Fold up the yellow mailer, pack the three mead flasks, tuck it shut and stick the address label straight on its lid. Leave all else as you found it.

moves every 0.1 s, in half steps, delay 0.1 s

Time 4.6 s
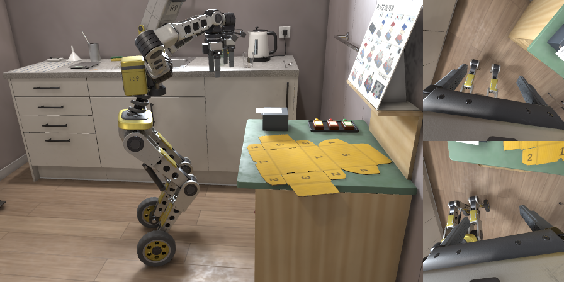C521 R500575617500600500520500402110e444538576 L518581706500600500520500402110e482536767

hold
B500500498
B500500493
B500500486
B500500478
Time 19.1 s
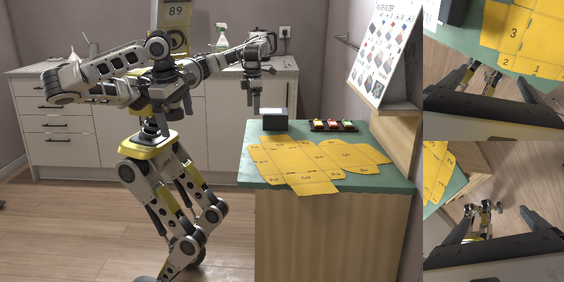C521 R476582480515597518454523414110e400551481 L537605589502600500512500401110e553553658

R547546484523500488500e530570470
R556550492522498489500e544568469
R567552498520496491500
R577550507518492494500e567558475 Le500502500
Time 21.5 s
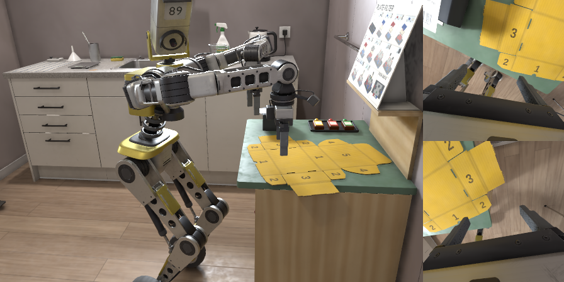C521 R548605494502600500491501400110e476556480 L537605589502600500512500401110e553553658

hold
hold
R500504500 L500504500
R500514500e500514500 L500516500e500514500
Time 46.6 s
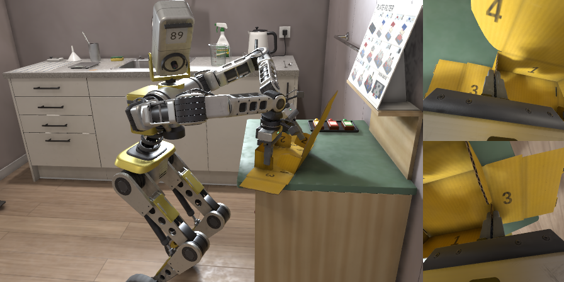C521 R543634525494600503453500412002e484572487 L581628564558576469453500412002e552566650

L499532502489502476500
L497528503495500488500
hold
hold
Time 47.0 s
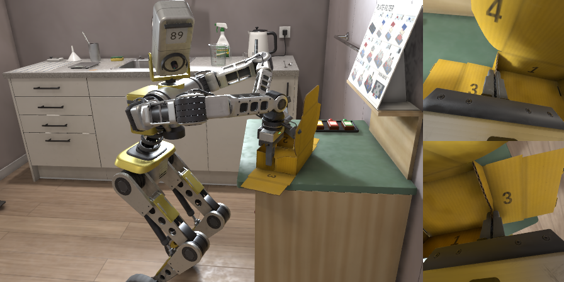C521 R544634524495600503452500412002e484572487 L581630564571558460451500413002e554571651

R501508496498500499510
L503522500503498505500
R503504500501500498511
R503500500
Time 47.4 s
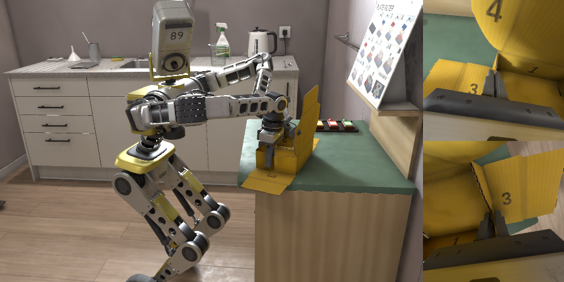C521 R544635524495600503452500412012e484573487 L581630564572557460452500412002e554571651

hold
R508502496493500489500e491486498
R515504491486500473500
R519504490481500464500
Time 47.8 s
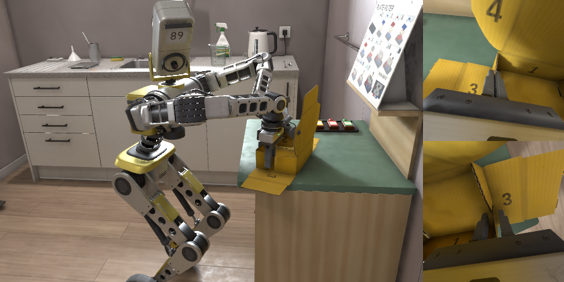C521 R544635524498600501452500412023e483572487 L581630564572557460452500412002e554571651

R520504488478500461500
R520504488479500459500
R520504488480500461500
R520502488479500462500
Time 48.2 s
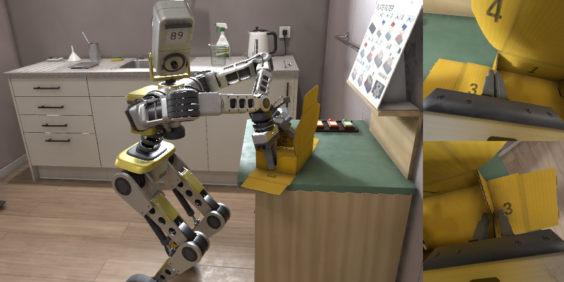C521 R548635521527595485452500412023e479568484 L581630564572557460452500412002e554571651

R519500490479500462487
R515500494486500470500
R510500500495500488485
R506502502498500499500
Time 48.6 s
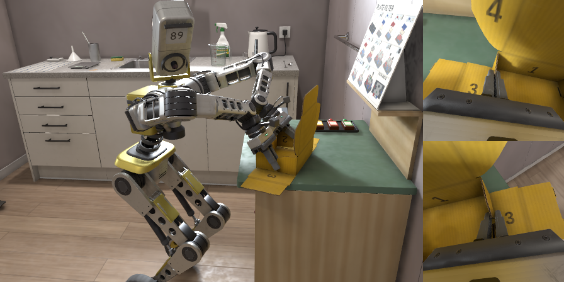C521 R551635519551582472452500412010e477568484 L581630564572557460452500412002e554571651

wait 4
R504504498
hold
hold
L504520501503500505511
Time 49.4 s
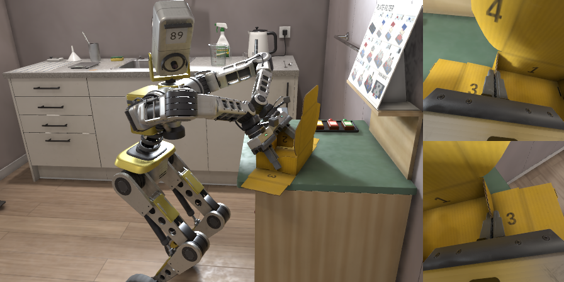C521 R552635520552581472452500412002e478568484 L580630564572557460452500412002e554571651

R504506498 L504516501503500505523
L504514501
L502506501503500505500
L496492505512500520500
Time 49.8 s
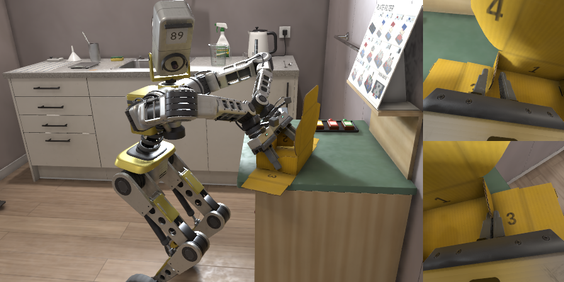C521 R552635520552581472452500412002e478568484 L581630564571559461452500412025e554571651

R501508498 L492478509519498536500
L490466510520498545500
L491466511518500548497
L496466515512502549500
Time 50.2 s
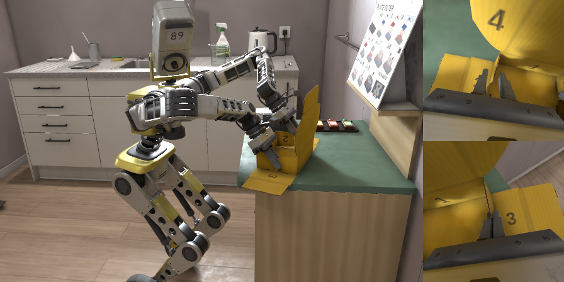C521 R552635519552581472452500412002e478568484 L579625566552580471453499412025e552564652

L501470524505504548489
L516486550488504540500e495522563
L532502575474502528496
L540510584468500520500
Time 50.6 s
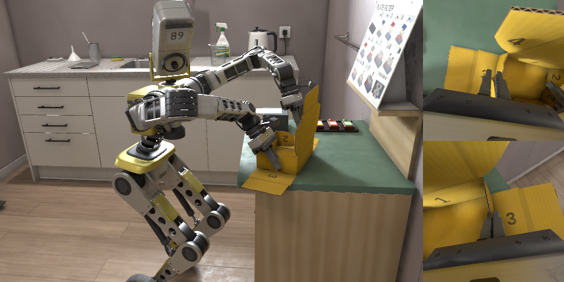C521 R552635519552581472452500412002e478568484 L581620572526592470453485413010e551565659

L539514581469500516495
L542518575468498510500
L544520570469494506500
L545522565470492502500
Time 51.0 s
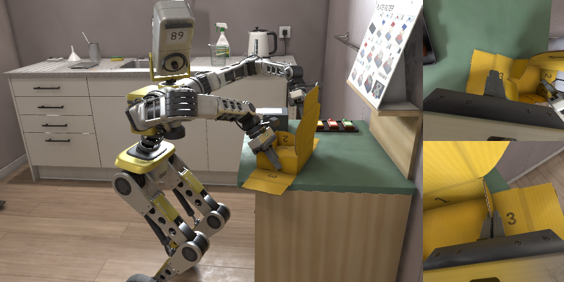C521 R552635519552581472452500412002e478568484 L591623592515583446457456421000e546578680

L541522560473492498500
L526514537484496497500
L510506510
L501502498500500500500
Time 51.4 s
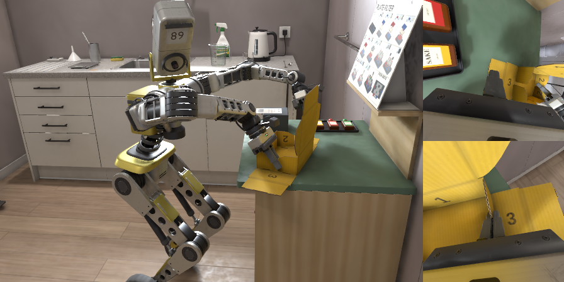C521 R552635520552581472452500412002e478568484 L598626602518573434460444427000e540586691

hold
R500508500501500498500
R500508497512500495500 L498508496496498502500
R498506496526500487500 L497514495492498504500
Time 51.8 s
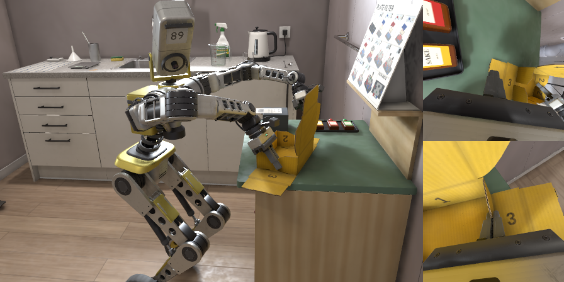C521 R552635519552581473452502412002e478568484 L598627602518573434461444427000e540586691

R498506493531500484500 L495516493492500504500
R498506493530500486500e454522468 L495514491492500504500
R498506496518502491500 L486510476487500510500
L479506459481502513500e506502492
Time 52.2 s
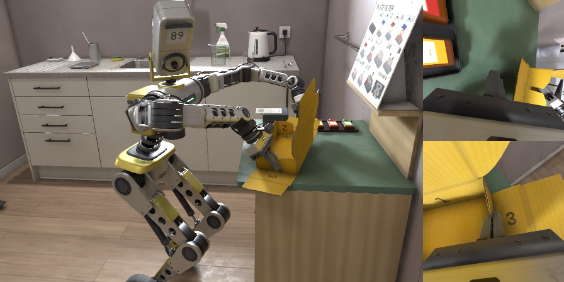C521 R552635518561578490454525415002e468573477 L597630600516569429463438431000e539588691

L475504451479504513500
L478500451479504513500
L477502453479504516500
L477500455480502515500
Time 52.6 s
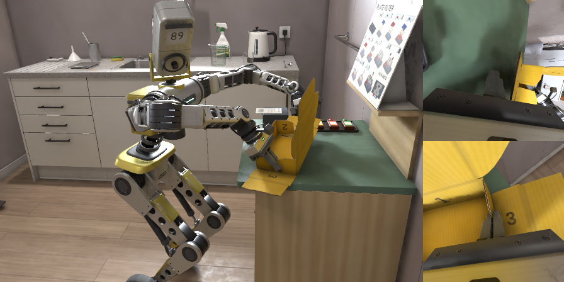C521 R552635518561578490453525415002e467573476 L592630589506558419470424443000e541590689

R500506500499500502500 L484488469488502508500
R500506500495500503500 L491472482
R500506503493500505500 L493466486
R500506503492500504500 L493468486
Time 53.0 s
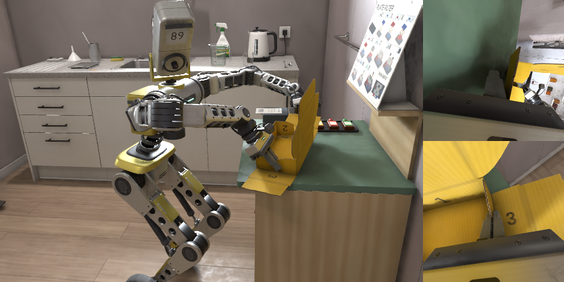C521 R552635518560579487453522415002e468572477 L588627584502552415473418449000e543591687

R500508503486500507500 L494482485
R502508504478500511500 L492496481
R502508504476500514500 L487508471497500500500
R502508504475502515500 L478510461494502501529
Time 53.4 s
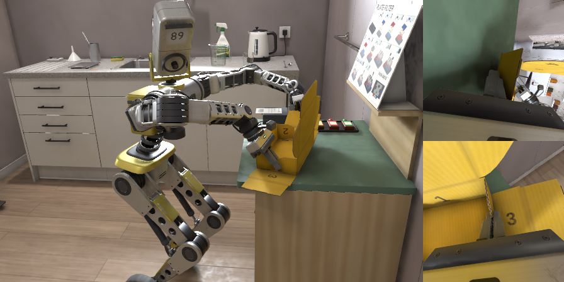C521 R552635519557580482453514413003e472570479 L588624581503553415474419448000e544590686

R502512504481502513500 L483502473493502502500
L498490496495500503538
L498480496495500503500
L493474484496500502507
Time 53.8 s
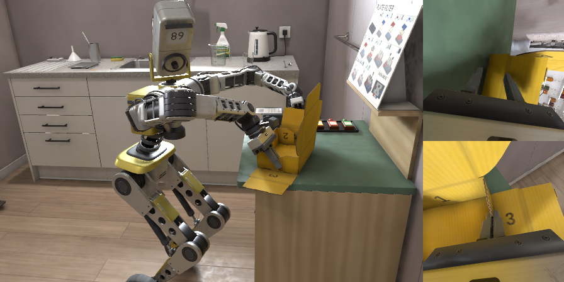C521 R553634520554580474453504412002e477568483 L584624576501550413475416452046e545591685

L487478471e507482488
L481484464
L479498459501500498500
R497510497 L480504458507500498500
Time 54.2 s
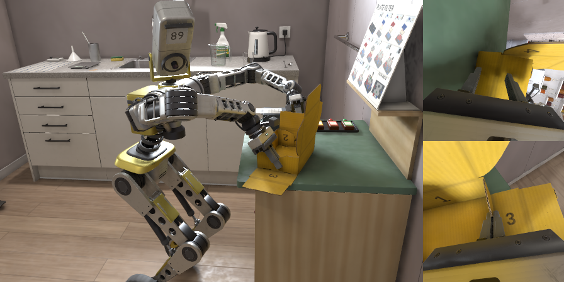C521 R553634520553580472452501412002e478568484 L581620570501549413475416453053e546588682

L480508461514502496500
L483512468524504493500
L488512477534508489500
L493512486543510489500e513440443
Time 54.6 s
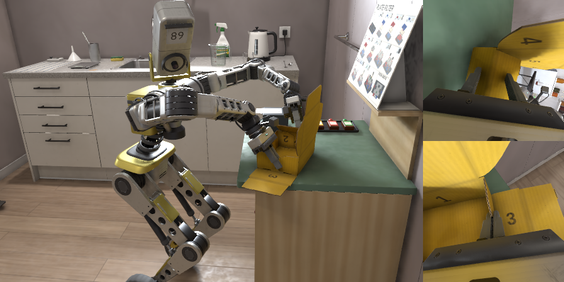C521 R553634519553580472452500412002e478568484 L578621564503557418471422445053e549582675

L498514493547510490500e510438434
L498514496550508489497
L500512497549506488500
L500512497544506490500
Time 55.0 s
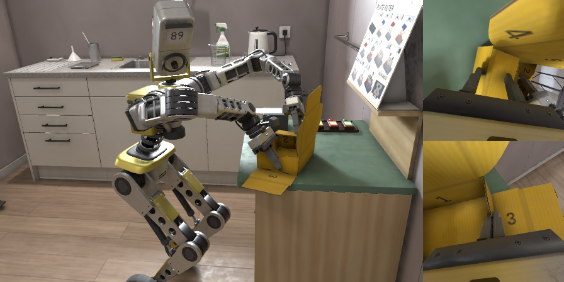C521 R553634519552580471452500412002e478567484 L577623561505583444459451423050e551569662

L500508500529504493500
hold
hold
hold
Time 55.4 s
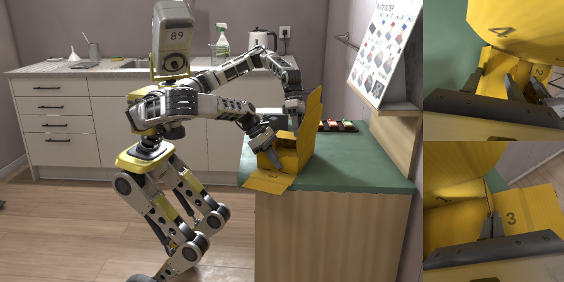C521 R553634519552580471452500412002e478567484 L577624561508591458456466417050e551563652

L503512497511498486500
L504520495520496470496
L507522495519496464500
L508522496516496464495
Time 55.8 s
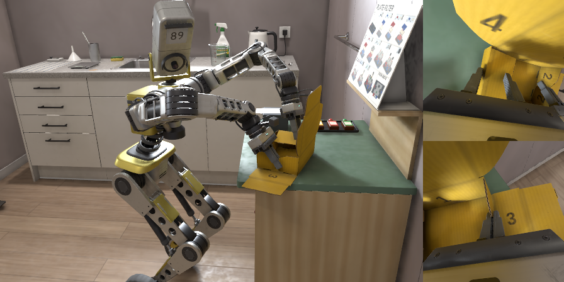C521 R553634519552580471452500412002e478567484 L577626561519592465454477414047e550559648

L511526499513498462500e491480464
L514532501510500462497e497496469
L516534505514500467500e504508470
L516530508517500473500e508516468
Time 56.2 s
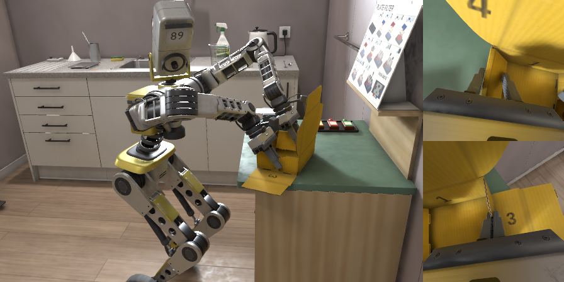C521 R553634519552580471452500412002e478567484 L579631561548584475452502412039e547555641

L513522506516500480500e506514471
L510514503513500490491
L508506506508500496500
L508504512506498499490
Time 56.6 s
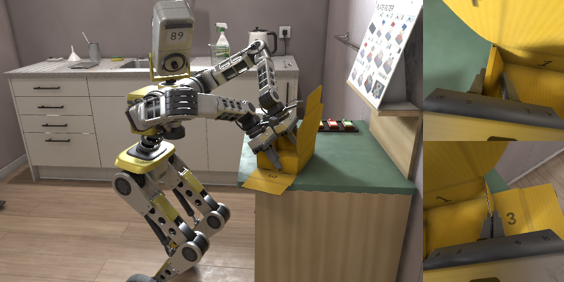C521 R553634519552580471452500413002e478567484 L581634562558580482452515414033e548557635

L510502516506498499490
L510502513507498498490
L508502512
L506502505506498499497
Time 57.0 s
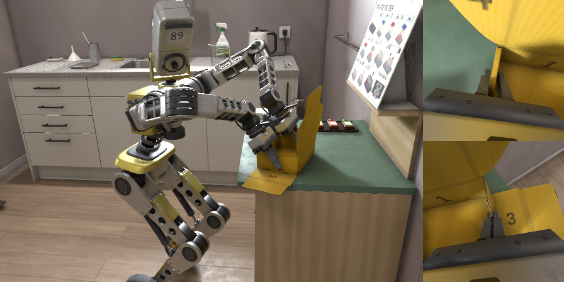C521 R553634519552580471452500413002e478567484 L582634564558580482452515414017e548557637

L505502504
L505504504
L505512504504496498496
L503520505504498498509e508516494
L503528505e512524495
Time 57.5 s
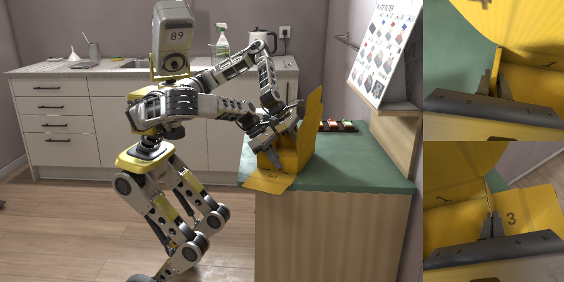C521 R553634519552580471451500413002e478567484 L582634564557580482452515414016e548557637

L503534505e514528493
L503538505
L503544505
hold
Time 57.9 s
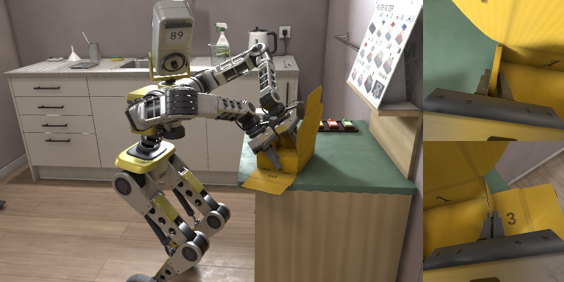C521 R553634519552580471451500413002e478567484 L582636564558579482452515414018e550560638

L503540505506496499510
hold
L503538503
hold
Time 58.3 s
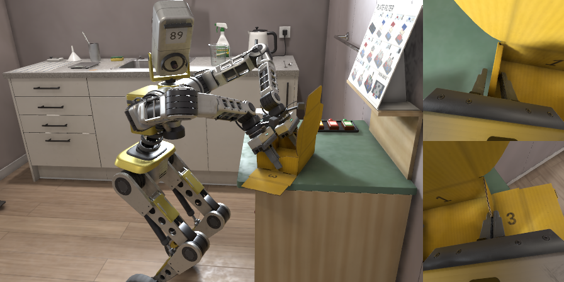C521 R553634519552580471451500413002e478567484 L582637564557581484452516414028e550561638

hold
L504534501501498496491
hold
hold
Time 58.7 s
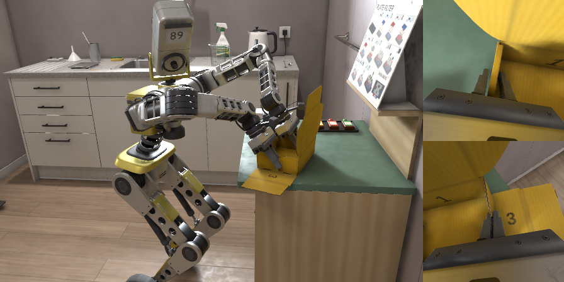C521 R553634519552580471451500413002e478567484 L582637564556581484452516414019e550561637

hold
R497510500500498503510 L504524498493498499500
R497510500500498503523 L502516494486498501500
L502508494483498502500
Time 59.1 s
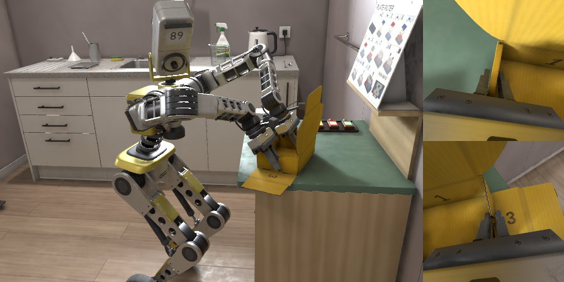C521 R552636519551581471452499412025e478568484 L582637564554582481451512414019e551561638

R503494500503500503500 L502500494483498502490
R500462497508500512500 L504500495487498500500
R496428492516500521495 L503504500490498500483
R491428480528498523500 L505508504
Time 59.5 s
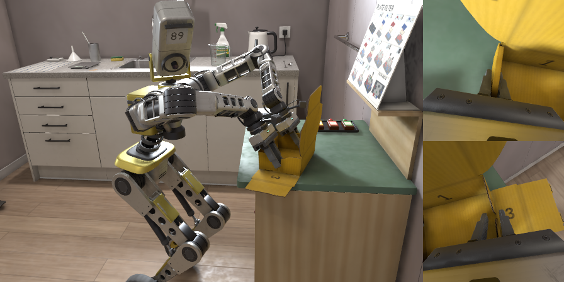C521 R552632519548584473452500412025e477566484 L582636563552582475452503412010e551562643

R485446465536496516490 L505508504497500500500
R473474444539498503500 L505508504
R465498430536498491490
R461512424533500485500
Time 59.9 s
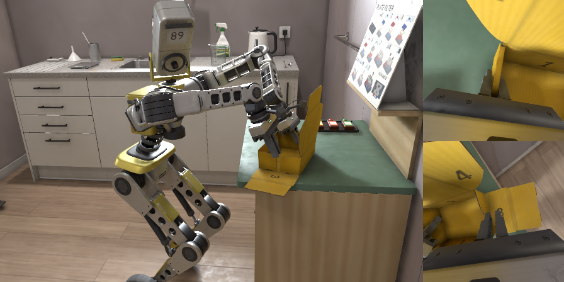C521 R547620509541591500453521414000e464567477 L582636563551582473453500412009e551563644

R463514426530502483500
R467516427524504481500 L503508503
R471522428518506478500
R476522428516506477500
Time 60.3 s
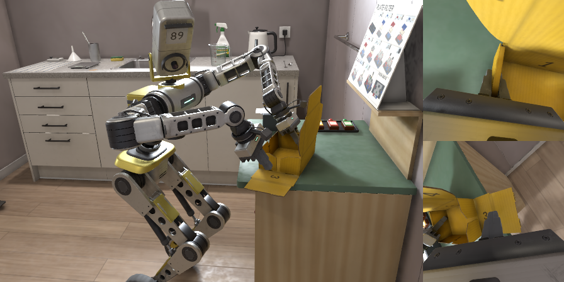C521 R539623493554583517457544421000e441580468 L582636563551582473453500412009e551563644

R479520434515506479500
R486514460509506486500
hold
hold
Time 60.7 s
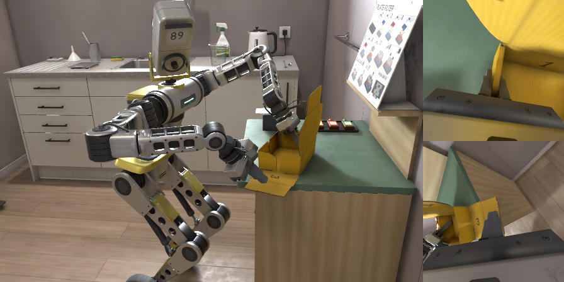C521 R534627482565573521460556427000e427588468 L582636563551582473453500412009e551563644

R503500500
hold
R502502501 L503508503497502497500
R506508502504498498500 L505508504486502504500
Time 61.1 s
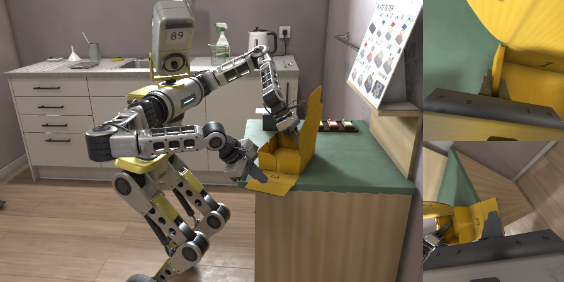C521 R534626482565573520460556427000e427588468 L582636563551582473453500412009e551563644

R512514502508498496500 L503508505474502510500
R514518501508498496500 L505508507469500513500
R515516504508498496500e508500499 L503508505470500512500
R518510522515498494500e511500499 L505506504481500505500
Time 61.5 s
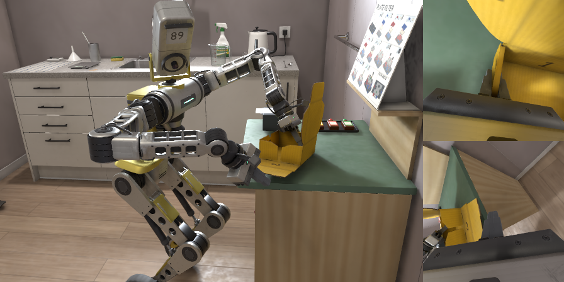C521 R537629482566570525463560430000e428589468 L582636564543580458454480414009e552566653

R522504539522496492500e514502499
R523504547525496492500e517506498
R525502549525498492500e521504499
R525502549523496491500e520510498
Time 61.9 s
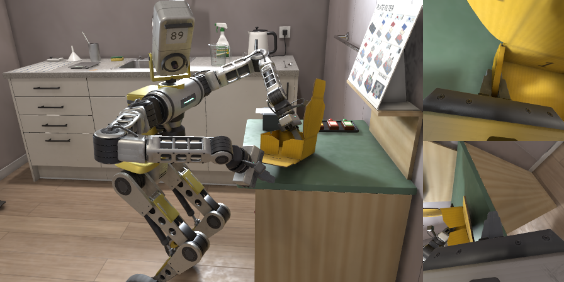C521 R542630491570561537468573440000e431589467 L583636564541579454455474415009e552568657

R523498545522496492500
R516486531514498496500 L503508500501502496500
R510472519 L501508498505502494500
R509468515 L500508497505502494500
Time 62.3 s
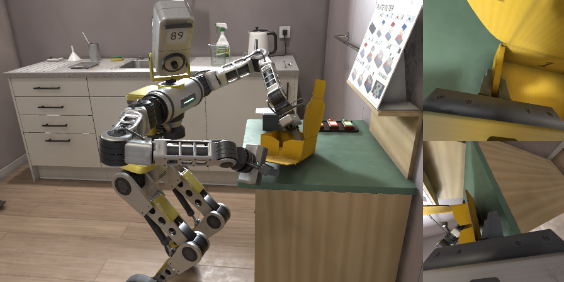C521 R546628498572552546473582449000e435591467 L583636564542579456454476414009e552568656

R507470514500500500500 L500508497506502492500
R509482515 L500508497513502490500
R510496519 L500508497521500487500
R514508527501500498500 L500508497523500485500
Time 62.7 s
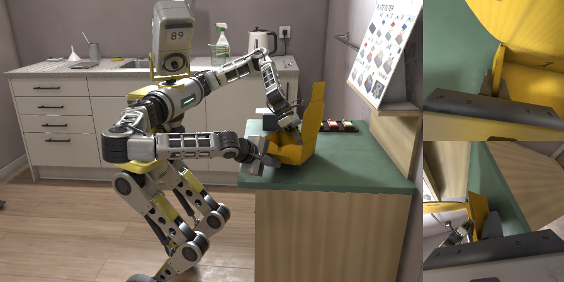C521 R548623502572552546473582449000e436589467 L582636564546581462453486413009e552566653

R516512531504500498529 L500508497521500487500
R509504520504500498500
R503490503505500497535 L500508500504500495500
R503480503 L502508501
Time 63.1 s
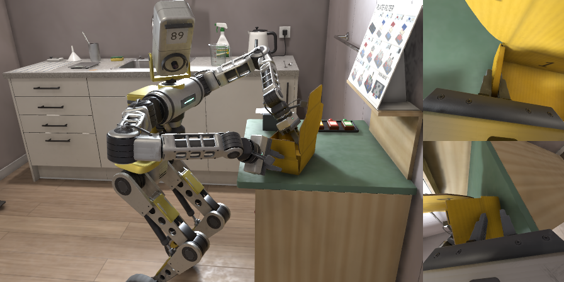C521 R550625507572550548474583451029e440589467 L582636563550582471452498412009e552564645

R509480515503500500506
R516482531
R518488538e526482503
R520496542497500500500e532474505
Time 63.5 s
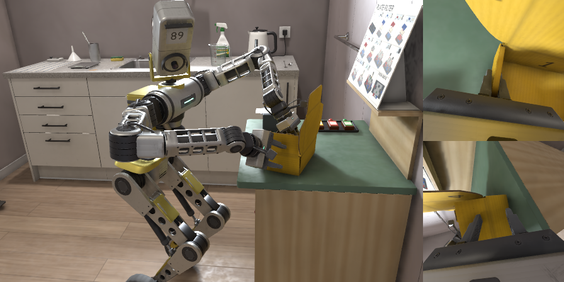C521 R552620511573549549475584453052e441588467 L582636563551582472453499412009e552563645

R521504541495500503500
R519508536488498508500
R515510533479496513500
R511512524472492521500
